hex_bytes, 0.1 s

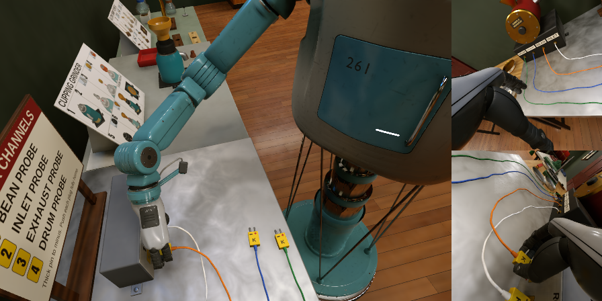R -184 547 233, -7 100 -2, 21 0 -98, 19, tips 15 30 124, 21 64 125, 4 64 125. L 206 355 34, 0 100 0, 69 0 72, 96, tips 15 12 123, 21 -106 124, 4 -106 125. Base. Camera 600, -6 72 69, 100 9 0

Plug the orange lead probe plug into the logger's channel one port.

7CE8018067FE8017E3F52800800800800800800800800800800800800800800800000800800800800800800800800800800800800
